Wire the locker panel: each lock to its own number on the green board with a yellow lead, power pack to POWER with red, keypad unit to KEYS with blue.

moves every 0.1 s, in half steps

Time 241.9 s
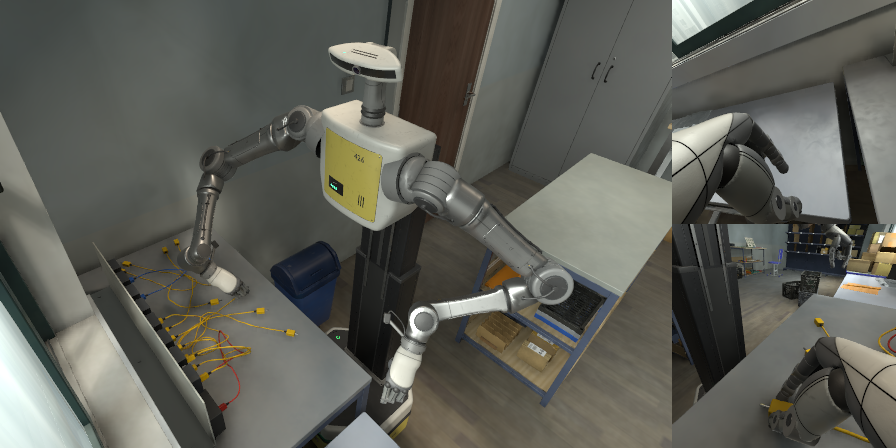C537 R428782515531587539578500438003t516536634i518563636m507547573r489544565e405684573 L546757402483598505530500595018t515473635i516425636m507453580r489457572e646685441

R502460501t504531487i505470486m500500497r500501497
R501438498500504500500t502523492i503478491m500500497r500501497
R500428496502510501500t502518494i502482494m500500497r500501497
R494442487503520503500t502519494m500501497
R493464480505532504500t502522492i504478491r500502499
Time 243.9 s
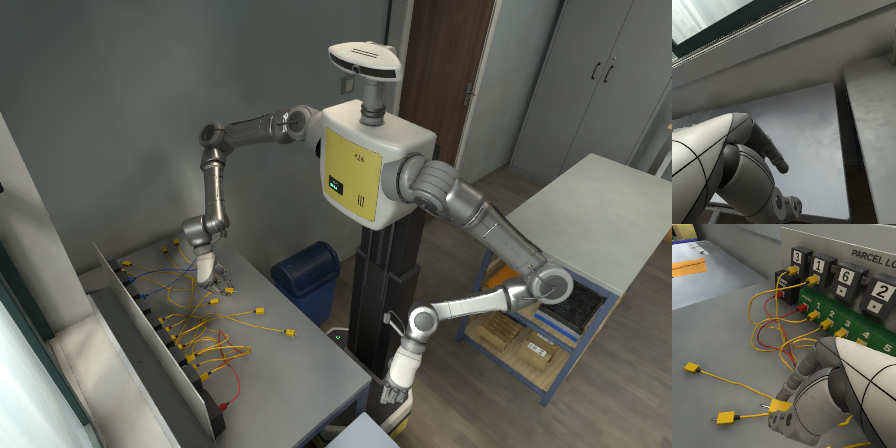C537 R422759492552585510481523405004t516536634i517563636m507548568r489547560e403668589 L546757402483598505530500595018t515473635i516425636m507453580r489457572e646685441

R493488475509538499500t504534485
R494488476507540499500t504534485
R494488476508540497500t504534485
R492488477506540496500t504534485
R493488475506540496500t504534485
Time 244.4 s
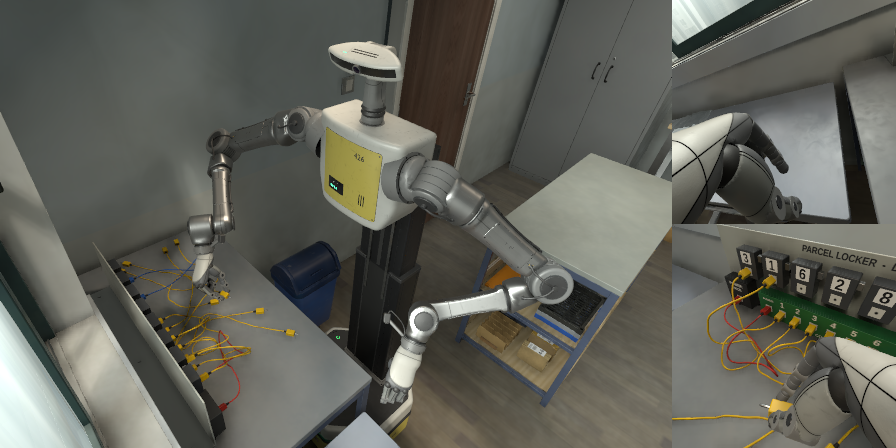C537 R419756485555583497450530419004t516536634i518563636m507548568r489547560e408676591 L546757402483598505530500595018t515473635i516425636m507453580r489457572e646685441

R494490476506540496500t504534485
R495488474506538496500t504534485
R494488476506538496500t504534485
R494488476507538494500t504534485
R494490476505538493500t504534485
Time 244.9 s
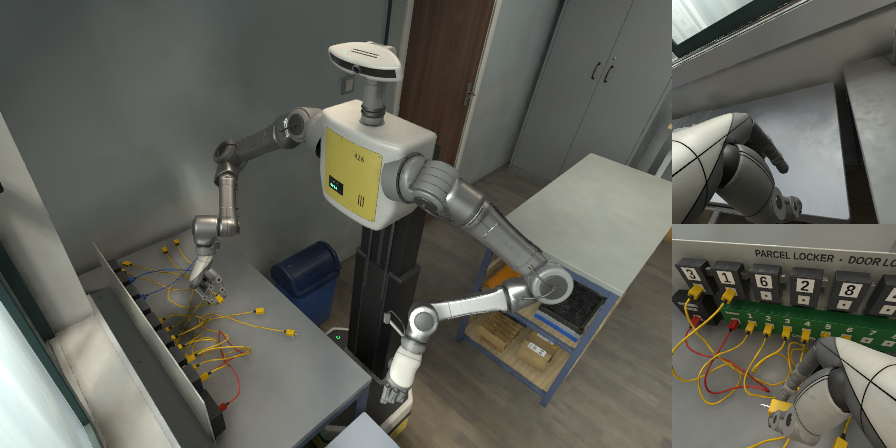C537 R417753477555581480425538446004t516536634i518563636m507548568r489547560e413686589 L546757402483598505530500595018t515473635i516425636m507453580r489457572e646685441

R493488475504540495500t504534485e512530481
R494488476504540495500t504534485
R494488476503538493500t504531487i505470486
R496488477503538493500t504534485i506467483
R494488476503538493500t504531487i505470486
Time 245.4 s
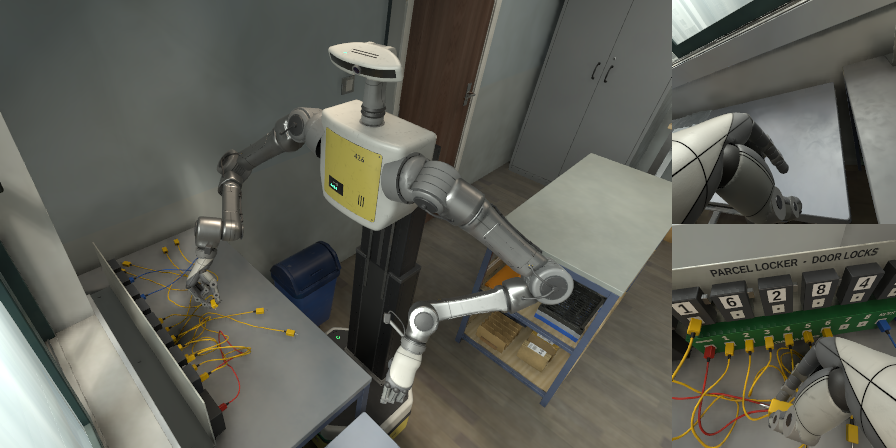C537 R415750470550579464414545477004t516536634i518563636m507548568r489547560e417694584 L546757402483598505530500595018t515473635i516425636m507453580r489457572e646685441

R497488475501538492500t503526490i504474489
R495488474500538494500t502519494i503481493m500501499r500500499
R496488477500538494500t502516495i502484494
R494488476501540492500t502517495
R494488476501540492500t502517495m500499501r500500501
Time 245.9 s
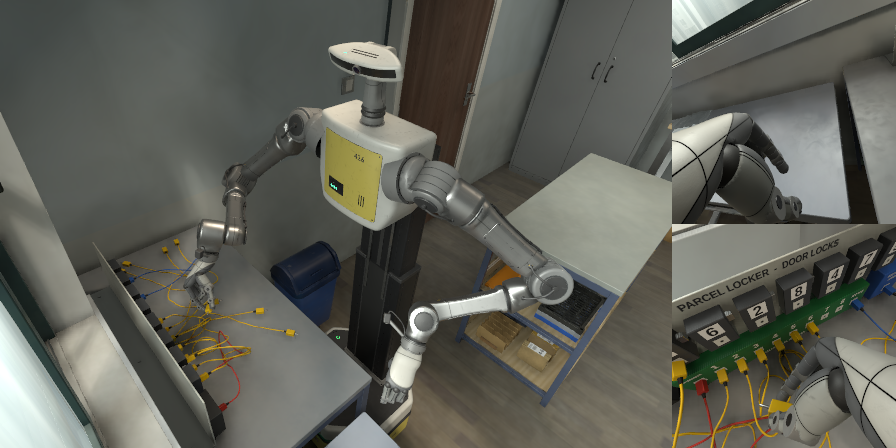C537 R413747463541576449414551508005t516535635i518564636m507549567r489547559e422703575 L546757402483598505530500595018t515473635i516425636m507453580r489457572e646685441

R495488474499538493500t503521493i503480492e514524460
R497488475499538493500t503519494i503482493
R496490477499538493500t502517494i502484494
R496488477499538493500t502519493i502482493
R497488475497538492500t502517495i502483494
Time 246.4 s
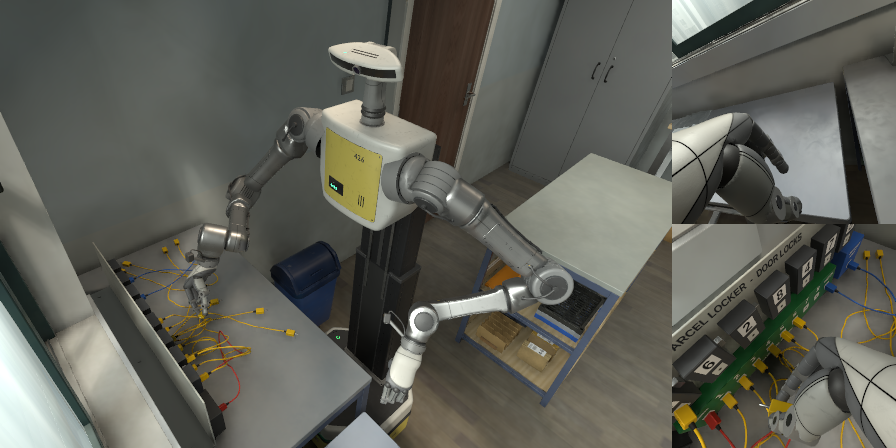C537 R410744455525572436426557536004t516536634i517564636m507548568r489547560e427709565 L546757402483598505530500595018t515473635i516425636m507453580r489457572e646685441

R497488475496540494500t502519494i503482493
R497488475496540494500t502517495i503483494e521520452
R495488474496538494500t502519494i503482493
R491496473495536496500t503517495i503484494e539526447
R483522467495528496500t503517495e557534443
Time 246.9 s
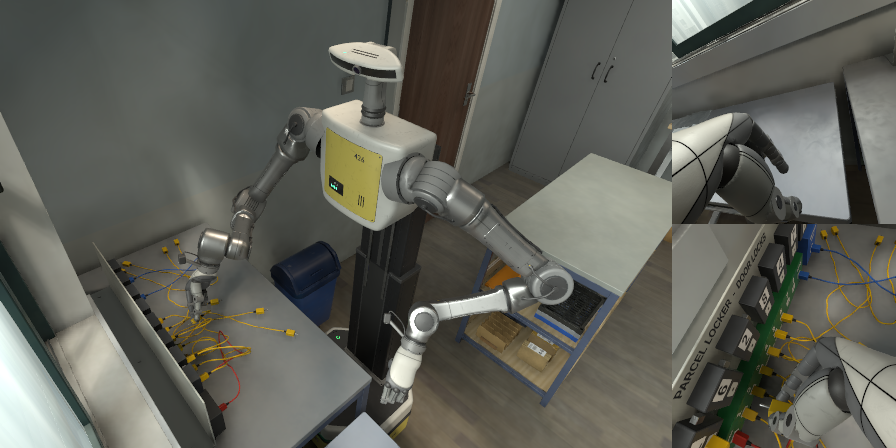C537 R408741448506569428446563556004t516535635i517564636m507548568r489547560e434716552 L546757402483598505530500595018t515473635i516425636m507453580r489457572e646685441

R472546463497518497500t502519494i503482493e559532444
R467546465498510499500t503522492i503479491e533516455
R470532473t503526491i504475490
R479514487t504529489i505473488
Rt504532487i505470486
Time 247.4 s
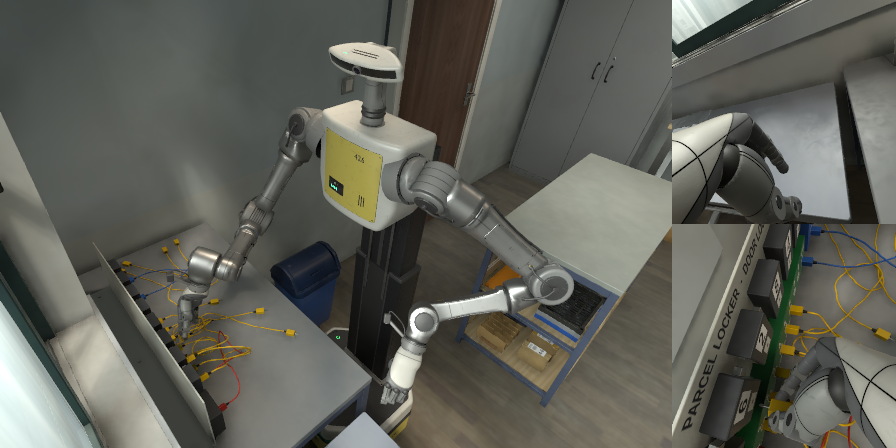C537 R401750439500568427452565559004t516536634i519564636m507548568r489547560e441719542 L546757402483598506530500595018t515473635i516425636m507453580r489457572e646685441

Rt504529488i504470486
Rt503521492i502478491m500501499r500500499
Rt502516495i502483494
Rt502516495
hold
Rm500500501r500500501
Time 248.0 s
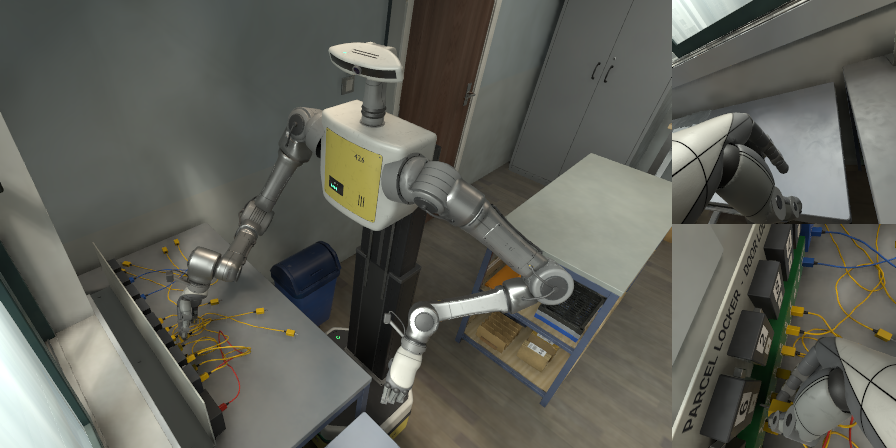C537 R401750439500568426452564559005t516536635i517564636m507549567r489547559e441719542 L546757402483598506530500595018t515473635i516425636m507453580r489457572e646685441

hold
hold
R494498498499498502500
R490498492
R490498494500498500500
R494500498
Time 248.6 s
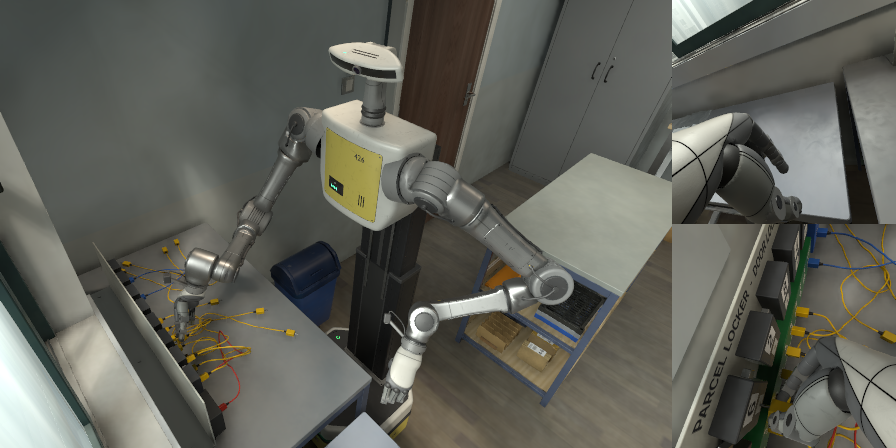C537 R399750438501568426451564559005t516536635i517564636m507549568r489547560e440718541 L546757402483598506530500595018t515473635i516425636m507453580r489457572e646685441

R496498499
R496498499
hold
hold
hold
R495500496t502518494i503482493
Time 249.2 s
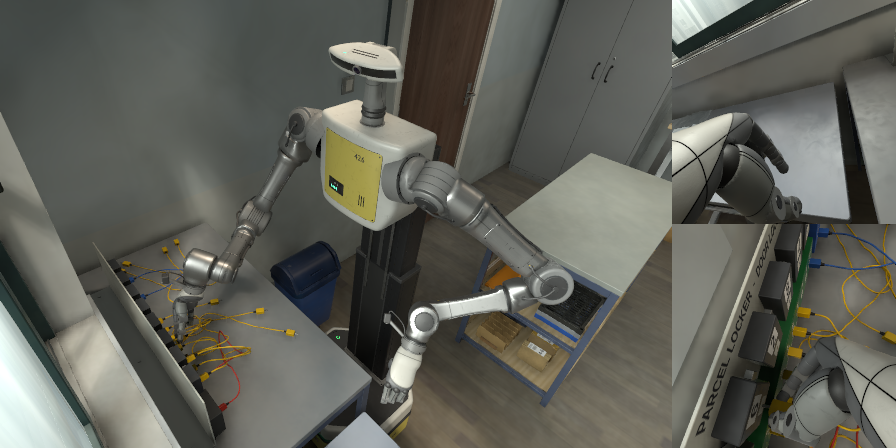C537 R399750437501568426451564559005t516536634i517564636m507549568r489547560e440718540 L546757402483598505530500595018t515473635i516425636m507453580r489457572e646685441

R490500492t503521492i504478491
R487500488t503525490i505475489
R487500488t504528489i505472487
R486500488t504532487i506469485
R484500485t505535485i507466483
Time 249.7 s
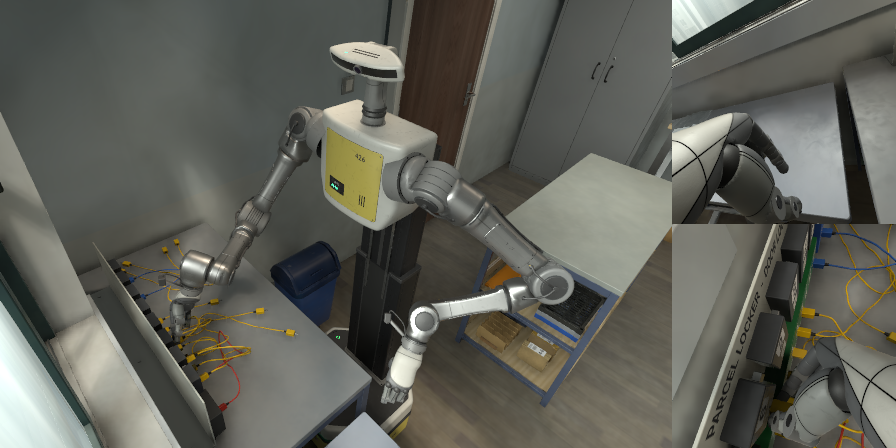C537 R396751435501568427451564559004t516536634i517564636m507549568r489547560e439717537 L547757402483598505530500595018t515473635i516425636m507453580r489457572e646685441

Rt505536483i507465481
Rt504537483
R493498495t504536483
R498498499t504536483
Rt504536483
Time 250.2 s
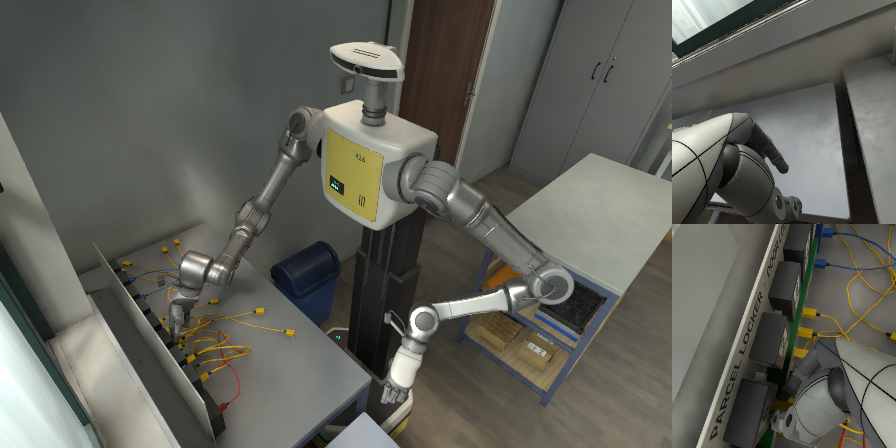C537 R396751435501568427451564559004t516536634i517564635m507549568r489547560e439717537 L547757402483598505530500595018t515473635i516425636m507453580r489457572e646685441

Rt504536483
R496498499t504536483
R496498499t504536483
Rt503528489i505472488 L498496499500498500500
R500498500t501510497i502490497 L495488485500492504500
R501498503t500499500i499500500 L489476468501482507500
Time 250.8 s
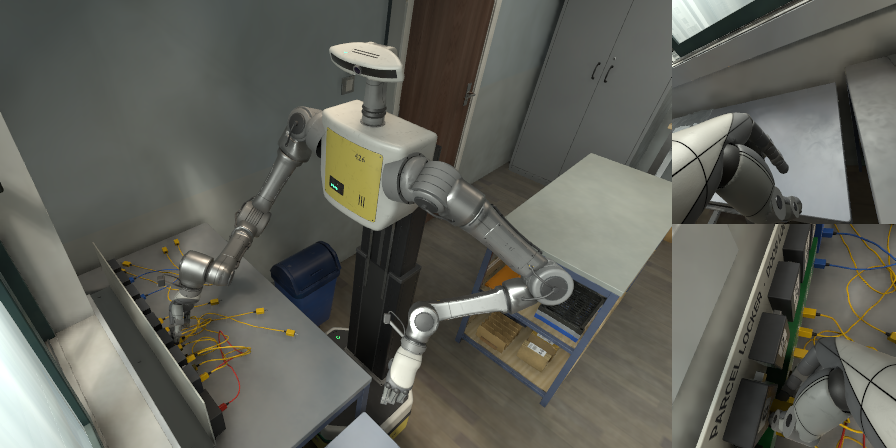C537 R397750435501568427451564559004t516536634i517564636m507549568r489547560e439717537 L546756401482598505528500596018t515473635i516425636m507453580r489457572e646685441

Ri499500500 L484466448502474512500
R500496504499500502500t500499500i500500499 L481458439503468514500
R504476517503500503500i500500499e490496509 L481456434500464515500e473526483
R509454532508498507500t500498499i500502499e485494516 L482456437499464514500
R513444553513492510500t499495500i500505500m500498503r500498503e483494527 L484462448499472513500
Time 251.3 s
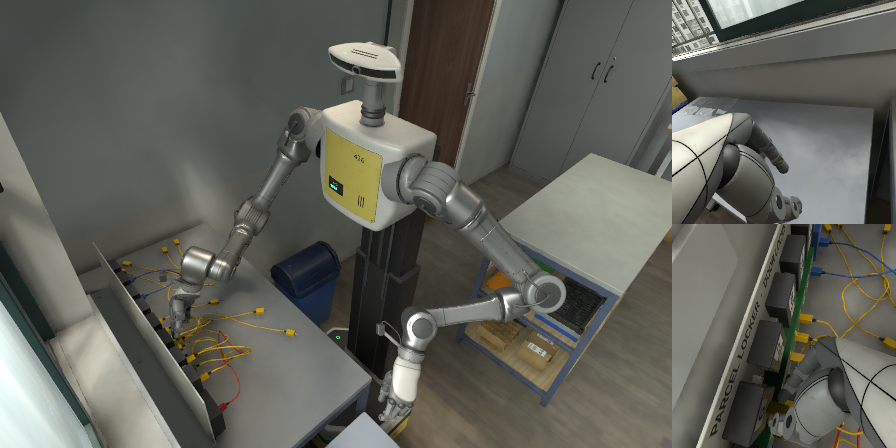C537 R397748437499569428449562560007t516534634i517567635m507549568r489547560e437717540 L541747386471596501503500600018t515473635i516425636m507453580r489457572e641691437

R519450570518486509500t499493500i500508500m500499503r500497507e482494540 L488472465499480508500
R526464586520478508500m499499507r500497507e481494559 L494484483499488504500
R530476596520472508500m499500507r500499506e483492575
R531484601522470509500m500501505r500500504e484490582
R533486601522468509500m500500502e484484584
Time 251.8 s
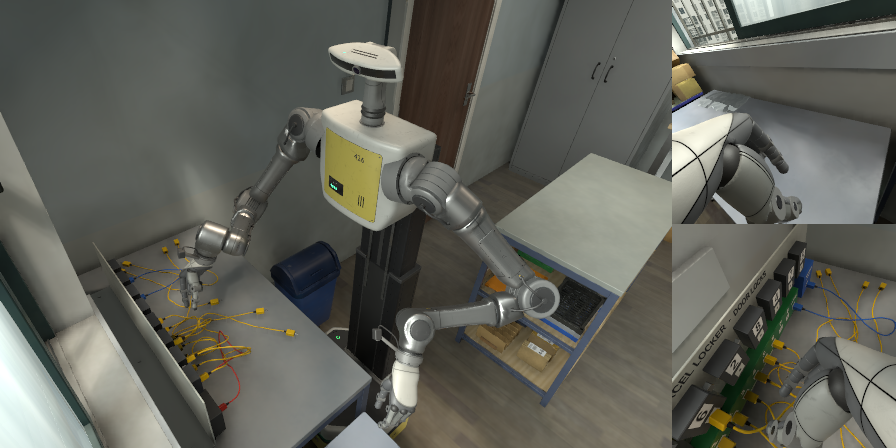C537 R403738457504580440434548558018t515527634i517575635m507548576r489544569e433715556 L539742379466594497490500600018t515473635i516425636m507453580r489457572e638694436

R533490600522468511500m500500502e487480587
R535496600522470511500m500500502r500500501e490476591
R535506602522470511500m500500502
R534516604521470513500m500500502
R536524603521470513500
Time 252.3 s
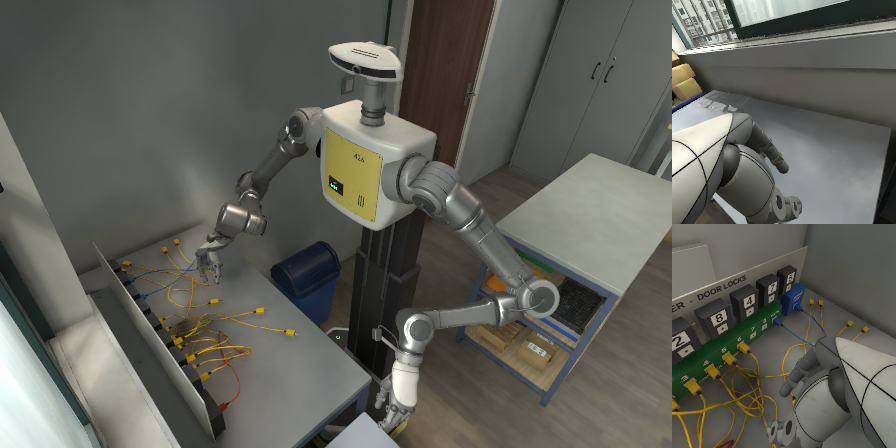C537 R413738487509591460414527544018t515527634i517575635m507548579r489544571e432709581 L539742379466594497490500600018t515473635i516425636m507453580r489457572e638694436

R538530599520472514500e508460598
R535536596517472516500e511454597
R533540595517474516500e516454595
R535542596516474515500m500499501e523452589
R535540591514476514500e524452581
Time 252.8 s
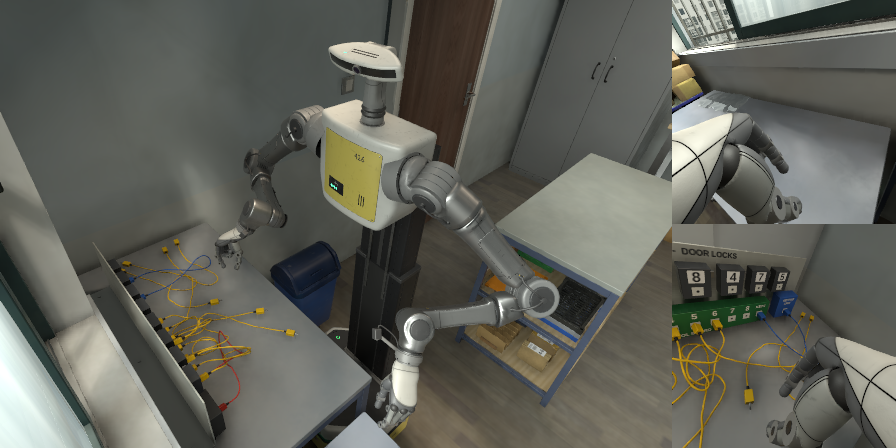C537 R421748512503597477403509524018t515527634i517575635m507547580r489544571e436698605 L539742379466594497490500600018t515473635i516425636m507453580r489457572e638694436

R529532574512480513500e520460562
R522524554509486510500e515470543
R512514530
hold
R500500500500500500500
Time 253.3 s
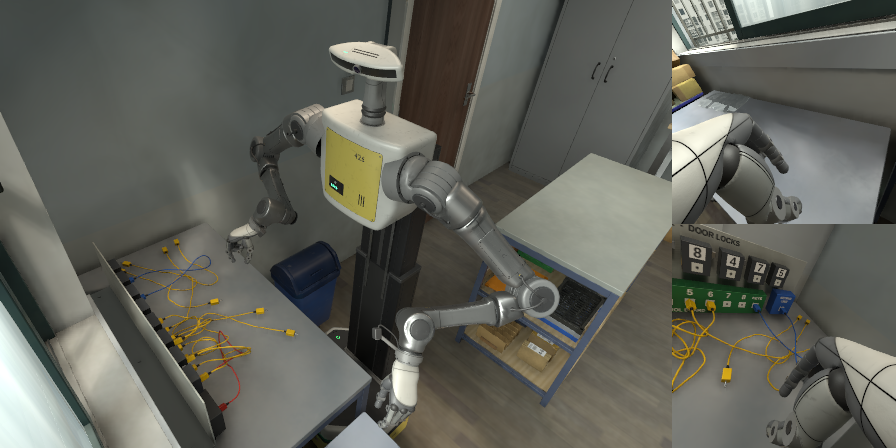C537 R426754525498599483401500513017t515527634i517575635m507547581r489544571e440691616 L539742379466594497490500600018t515473635i516425636m507453580r489457572e638694436

R500498500
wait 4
L501498503
hold
hold
hold
B500500499
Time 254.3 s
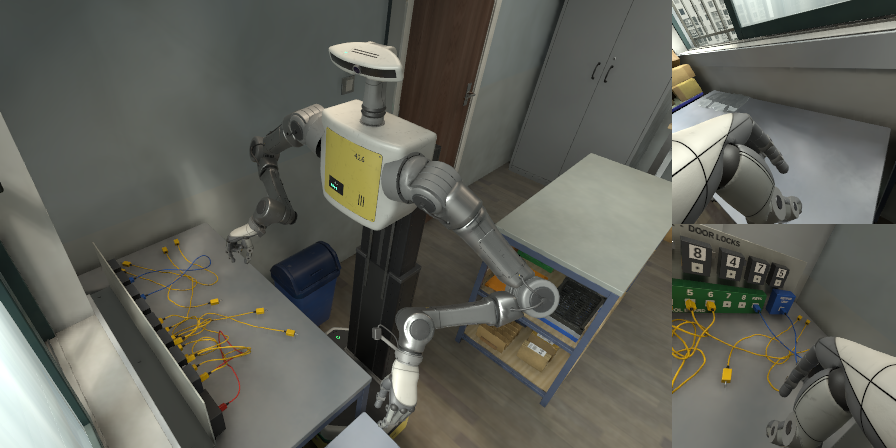C537 R426754525498599483401500513017t515527634i517575635m507547581r489544571e440691615 L539742380466594497490500600018t515473635i516425636m507453580r489457572e638694436

B500499494
B501498487
B501497480
B501496473
B502495466
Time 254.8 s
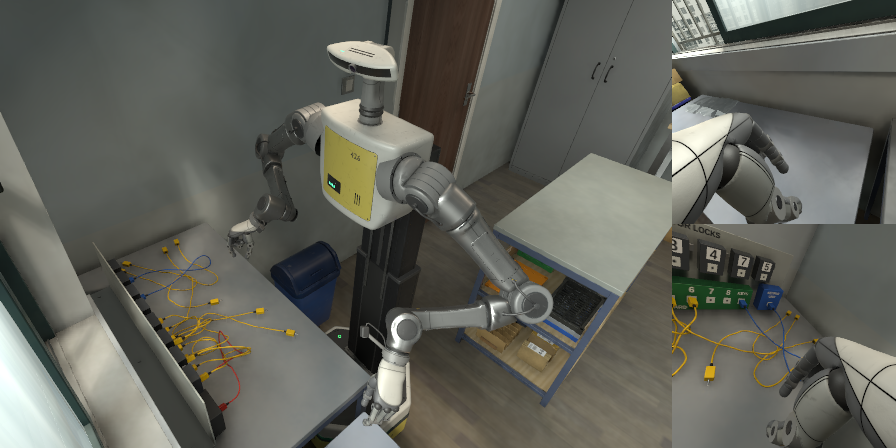C537 R425754533497599483402500520017t515527634i517575635m507547581r489544571e444691621 L528742381466594499497500600018t515473635i516425636m507453580r489457572e632694431

B502494459
B502493454
L502498501 B502493448
B503492442
B503491436
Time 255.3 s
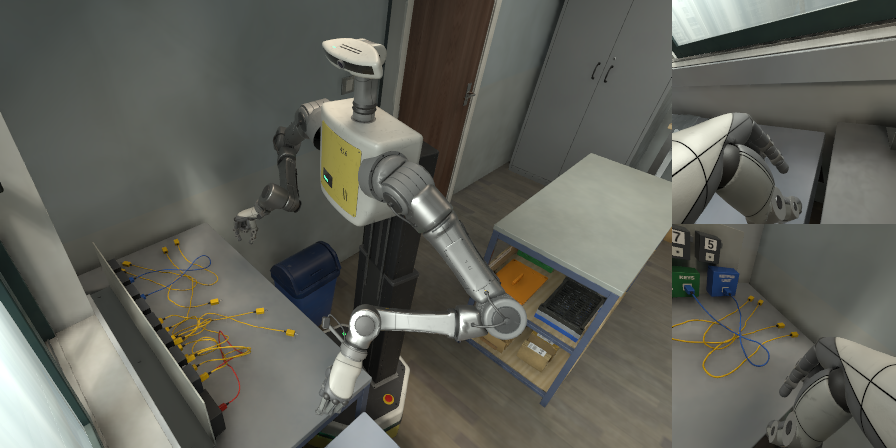C537 R426754556494599484407500538017t515527634i517575635m507547581r489544571e460691639 L499742387466594506516500599018t515473635i516425636m507453580r489457572e611694419

B503490432
B503489428
B503488424
B503488421
B503488418
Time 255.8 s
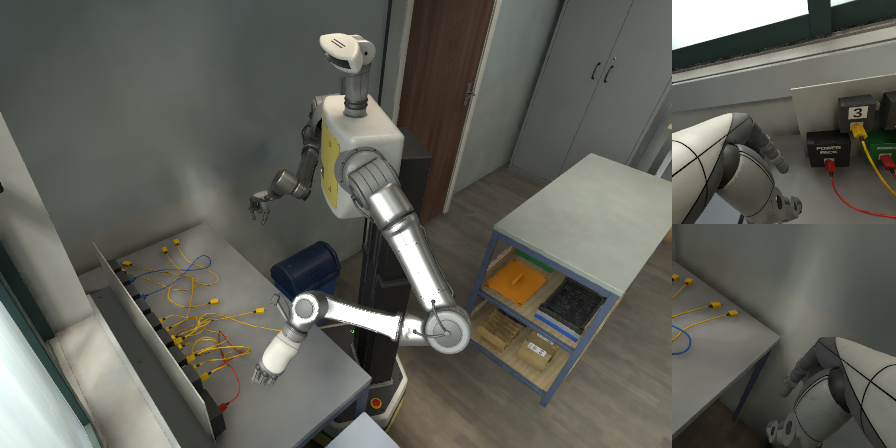C537 R433754586490599486419500559017t515527634i517575635m507547581r489544571e489691659 L463742404468594514539500592018t515473635i516425636m507453580r489457572e577694407

B504488415
B504488414
B504487412
B503487411
B503487412
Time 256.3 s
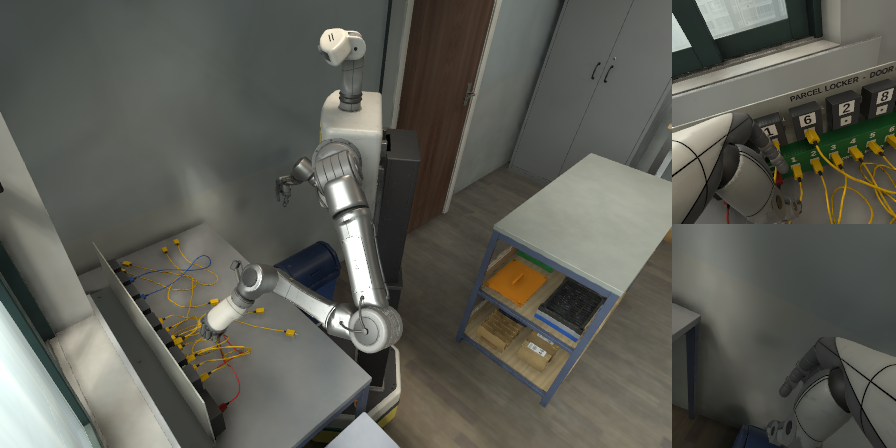C537 R453754620486599490442500581017t515527634i517575635m507547581r489544571e529691673 L425742438474594523566500575018t515473635i516425636m507453580r489457572e534694405

L504498501 B503487413
B504487414
B504488416
B503488418
B503489421
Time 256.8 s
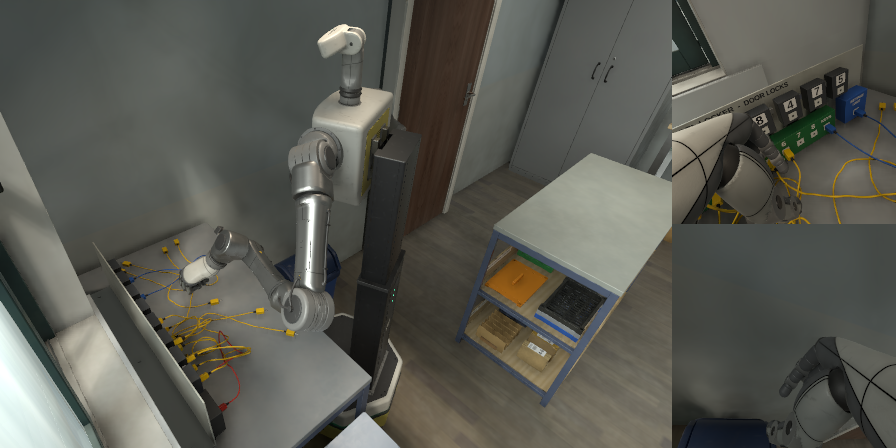C537 R485754648484599495472500596017t515527634i517575635m507547581r489544571e571691673 L398742486484594530587500549018t515473635i516425636m507453580r489457572e493694417

B503489424
B503490428
B503490433
B503491438
B503491443
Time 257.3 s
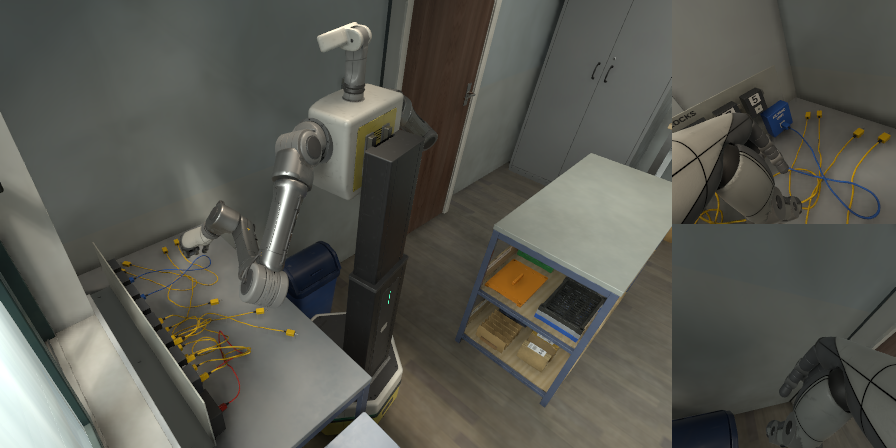C537 R512754660483599499495500600017t515527634i517575635m507547581r489544571e604691663 L390742522491594533596500528018t515473635i516425636m507453580r489457572e464694435

B502492448
B502494455
B502495461
B502495468
B501496474
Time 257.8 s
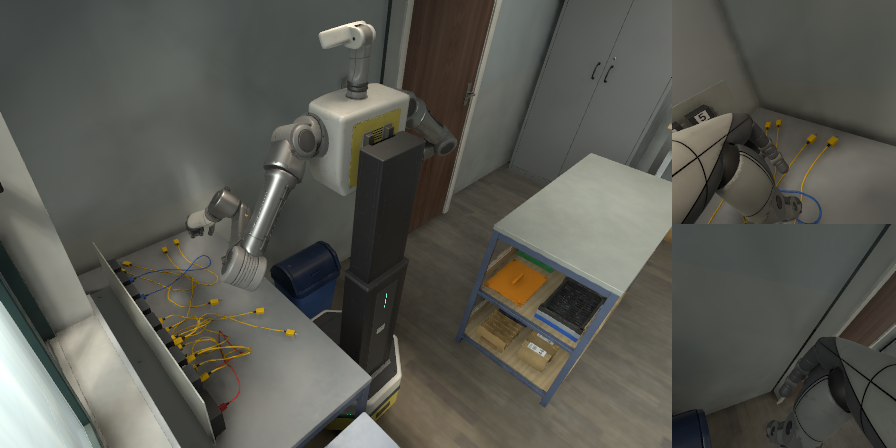C537 R531754665483599502511500599017t515527634i517575635m507547581r489544571e622691653 L389742547496594534599500512018t515473635i516425636m507453580r489457572e448694450

B501497481
B500498488
hold
hold
hold
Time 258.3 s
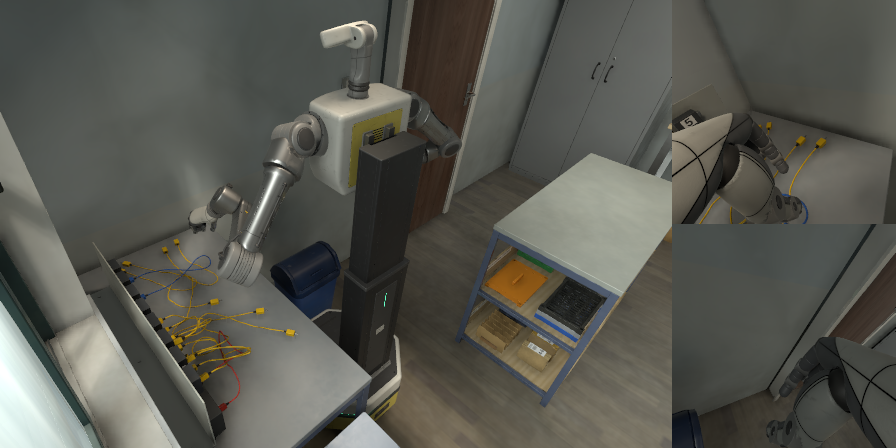C537 R536754665483599502515500599017t515527634i517575635m507547581r489544571e627691650 L390742554497594534600500508018t515473635i516425636m507453580r489457572e445694454

hold
hold
hold
L480510512502494501500
L456522523506486500500
L434536536508480501500
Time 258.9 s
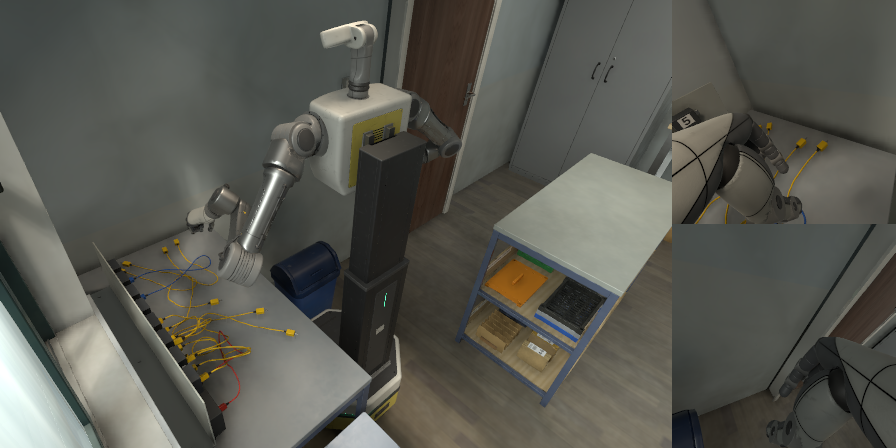C537 R536754665483599502514500599017t515527634i517575635m507547581r489544571e627691650 L385745556496593536599500513018t515473635i516425636m507453580r489457572e444698458

L422542544510476502500e480556572
L416544548509474504500e478556582
L417544546511472504500e480552587
L417546546511472504500e481550590
L418546545510474506500e482544594
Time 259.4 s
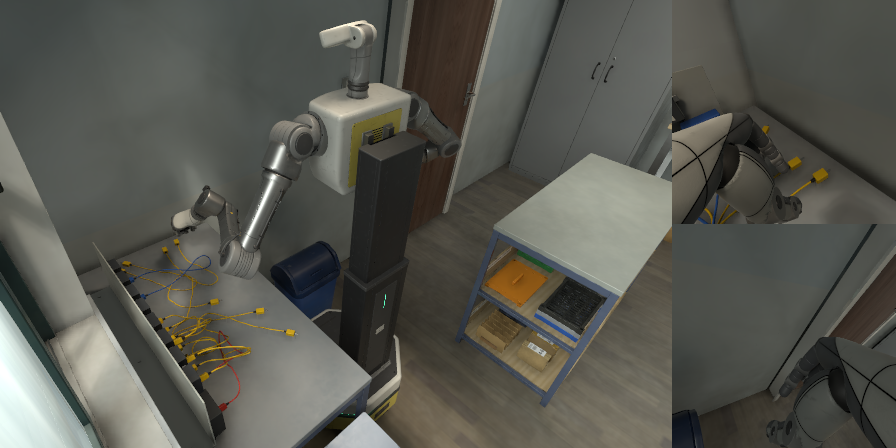C537 R536754665483599502514500599017t515527634i517575635m507547581r489544571e627691650 L363757568485589542594499535018t515473635i516425636m507453580r489457572e439711479

L425552543509476506500e485538591
L436560535507478505500e488530584
L461560521505486504500
L486552507
L501530498
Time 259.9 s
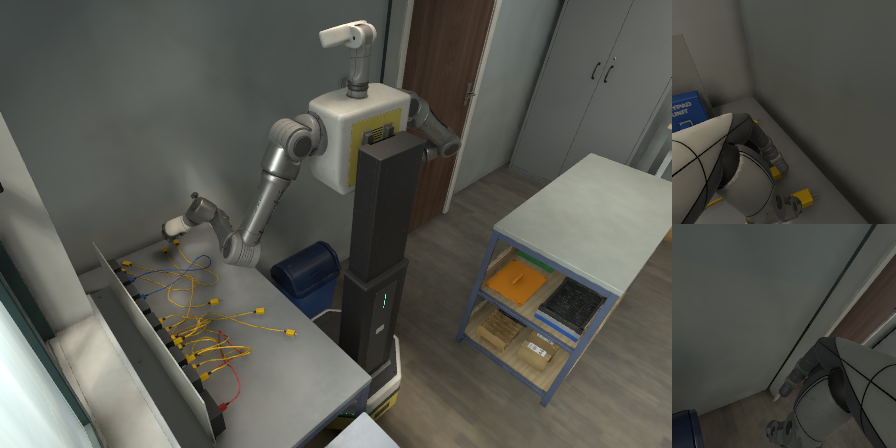C537 R536754665483599502514500599017t515527634i517575635m507547581r489544571e627691650 L349771576476587544588499548018t515473635i516425636m507453580r489457572e437718496

L503510497
hold
hold
hold
hold
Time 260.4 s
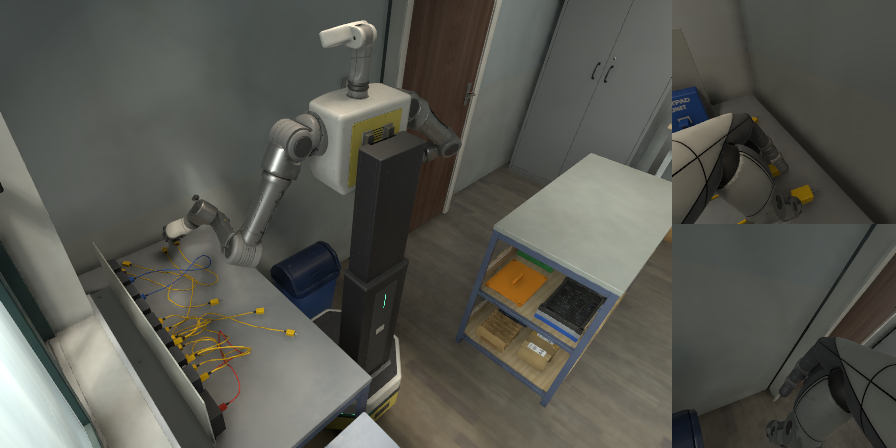C537 R536754665483599502514500599017t515527634i517575635m507547581r489544571e627691650 L349773576476586544588500548018t515473635i516425636m507453580r489457572e437719497

L494518510500498500500t501498500i500502500
L487538523
L486546525499498502500
L491538516e492504531
L498520506e494500515
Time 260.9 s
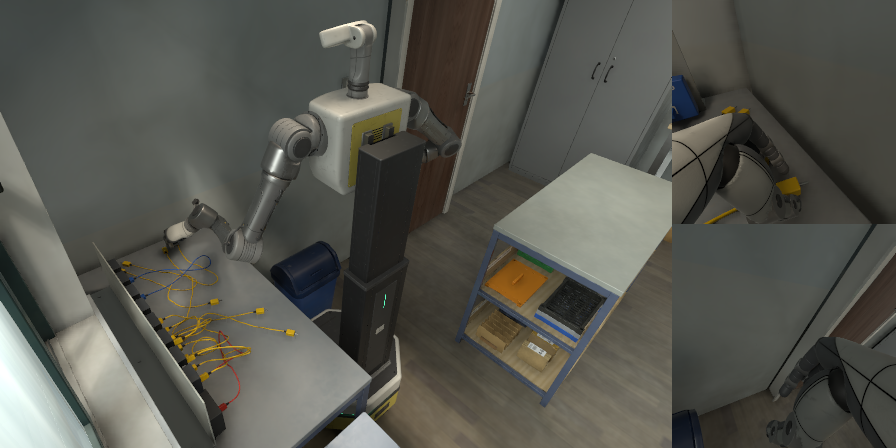C537 R536754665483599502514500599017t515527634i517575635m507547581r489544571e627691650 L347781581475587543587500550015t515471635i517427636m507453580r489457572e436720505

L500504500e496500505
hold
hold
Lt500498500i499502500
Lt501495500i500505500
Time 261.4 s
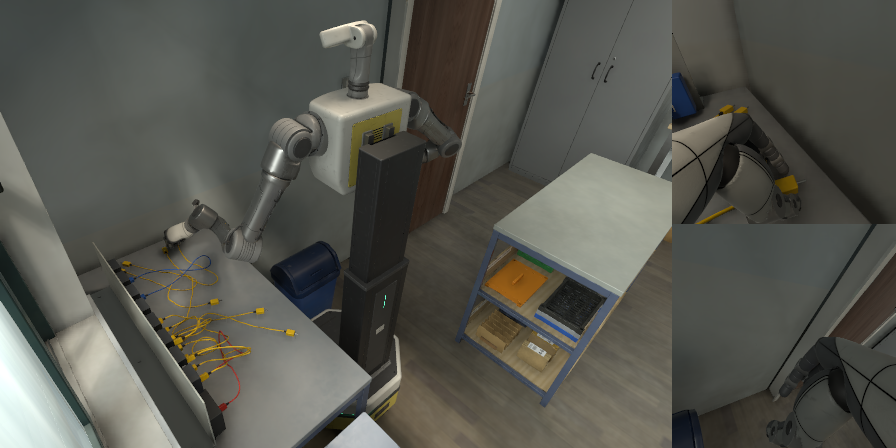C537 R536754665483599502514500599017t515527634i517575635m507547581r489544571e627691650 L347782581475586544587500550014t515470635i516428636m507453580r489457572e436720505

Li500506500
Lt501494500i501506500
Lt501495500i501506500
Lt501494500i501506500
Lt501493498i501507498m500500499
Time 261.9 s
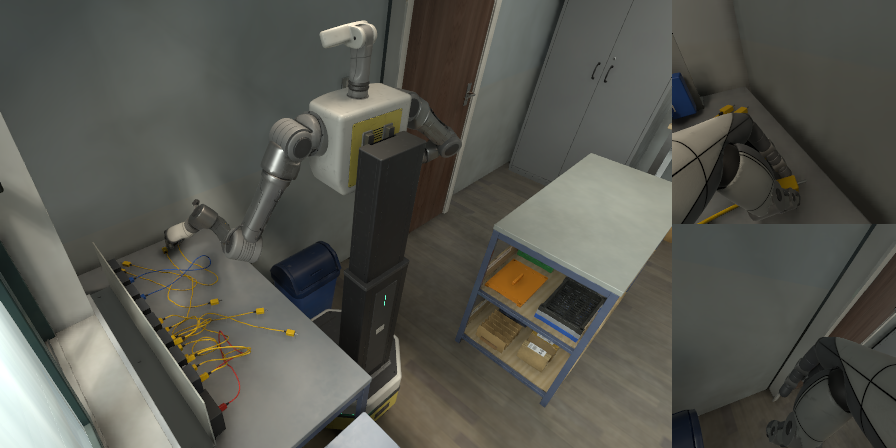C537 R536754665483599502514500599017t515527634i517575635m507547581r489544571e627691650 L347782581475586544587500550006t516465635i517435637m507453580r489457572e436720505

Lt502480493i503519493m500500497r500500497
Lt503469486i505529485m500500496
Lt504466485i506532484r500500497
Lt504466485i506533484m500500497r500500497
Lt503473490i504526489m500500497r500500497
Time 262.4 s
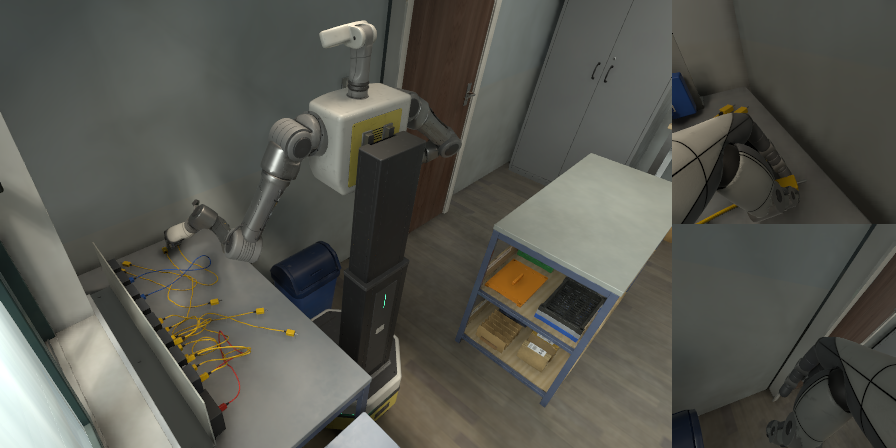C537 R536754665483599502514500599017t515527634i517575635m507547581r489544571e627691650 L346782581475586543587500550003t516464634i517436636m507452576r489456567e436720505

Lt502477492i504522491m500500497r500500497
Lt501483495i502516494m500500497r500499497
L501498498t502484495m500500497r500499497
L506482502t502482494i503518494m500500497r500499497
L514464503500498500500t502483494i503516494m500500497r500499497
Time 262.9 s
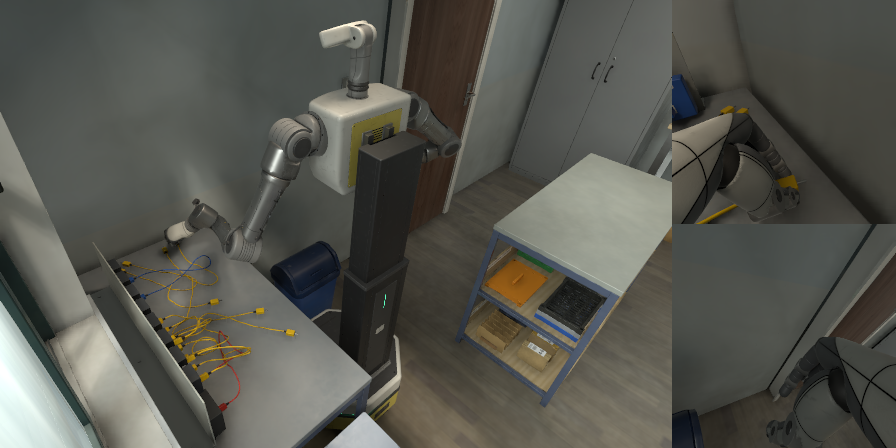C537 R536754665483599502514500599017t515527634i517575635m507547581r489544571e627691650 L347780581475587543587500550004t516464634i517436636m507452571r489455562e436720505

L540452503501494498500t502483494m500500497
L570454502501488496500t502482494i503518493m500499497r500499499
L596468497503482497500t502478493i503521492r500499499e560520490
L609482492503480497500t503475491i504524490
L616492486502478494500t503471489i504527488
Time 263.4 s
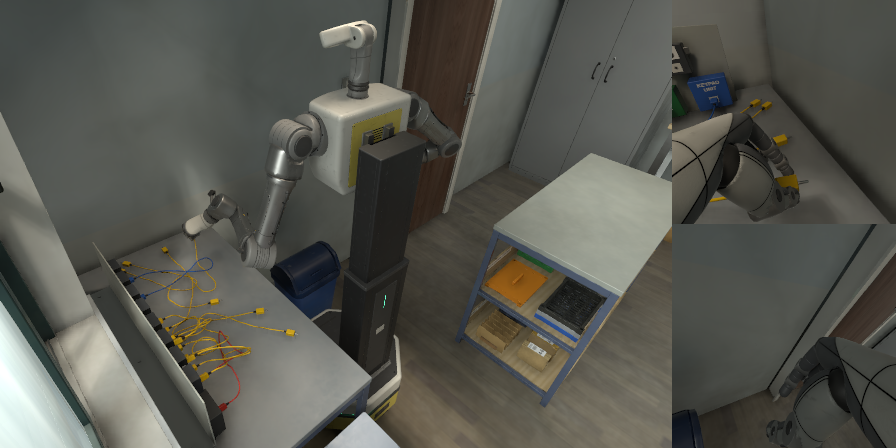C537 R536754665483599502514500599017t515527634i517575635m507547581r489544571e627691650 L365772581472586542580498559004t516464634i521436636m507451567r489454560e448724501

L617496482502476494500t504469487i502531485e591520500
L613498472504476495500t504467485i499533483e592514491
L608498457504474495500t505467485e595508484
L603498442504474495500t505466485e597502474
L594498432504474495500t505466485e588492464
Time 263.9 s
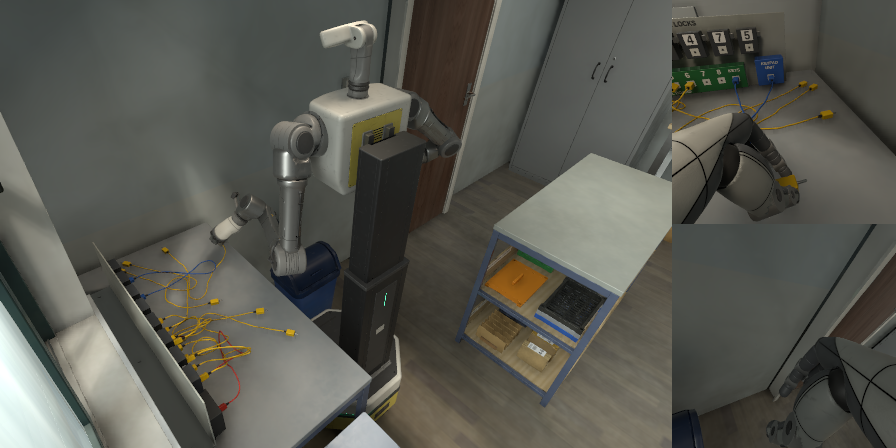C537 R536754665483599502514500599017t515527634i517575635m507547581r489544571e627691650 L394771572467587538565492575004t516463634i518436636m507451567r489454560e473727498

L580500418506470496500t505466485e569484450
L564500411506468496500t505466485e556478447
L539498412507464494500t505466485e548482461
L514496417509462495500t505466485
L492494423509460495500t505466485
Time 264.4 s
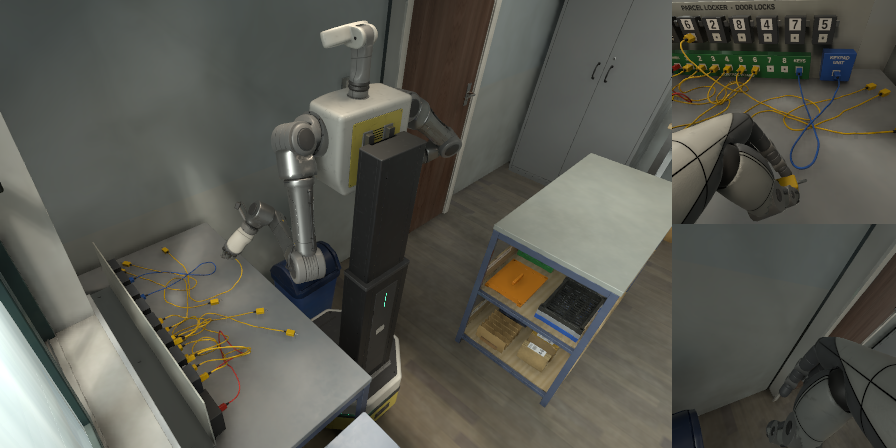C537 R536754665483599502514500599017t515527634i517575635m507547581r489544571e627691650 L407770550460586532540485590004t516463634i518436636m507451567r489454560e488723487

L474492429508460497500t504469487i505530486
L461492437508460497500t505468486i506531485e499506514
L454492438507460499500t505466485i506533484e484508517
L450492441507460499500t505466485e479510520
L448492441509460499500t505466485e478512523
